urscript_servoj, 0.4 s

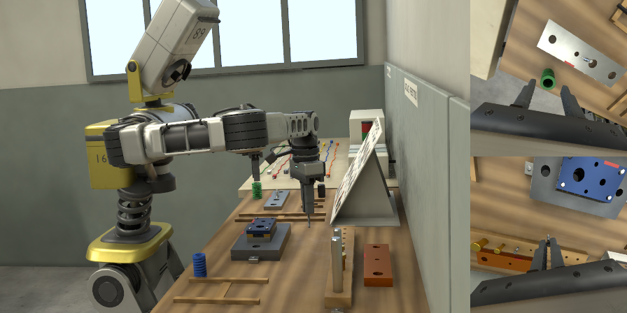R joints 96 19 -96 96 -85 85 -130, 425 -26 114, 1 0 -100, -44 90 0, 9. L joints 113 124 -106 113 -101 98 5, 192 550 80, 0 0 -100, 26 -97 0, 50. Torso joints 414. Base. Camera 564 -1435 485, -21 96 -16, 98 21 -7
servoj([1.6750, 0.3301, -1.6809, 1.6725, -1.4863, 1.4850, -2.2649]) # right
rq_move(235) # right
servoj([1.9803, 2.1638, -1.8564, 1.9649, -1.7559, 1.7104, 0.0792]) # left
rq_move(139) # left
set_torso([0.414])
set_base([0.000, 0.000, 0.0000])

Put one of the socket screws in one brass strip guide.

servoj([1.6849, 0.2551, -1.6516, 1.8660, -1.4766, 1.4901, -2.6469]) # right
rq_move(254) # right
servoj([1.9803, 2.1642, -1.8578, 1.9654, -1.7567, 1.7088, 0.0794]) # left
set_base([0.000, 0.000, 0.0001])
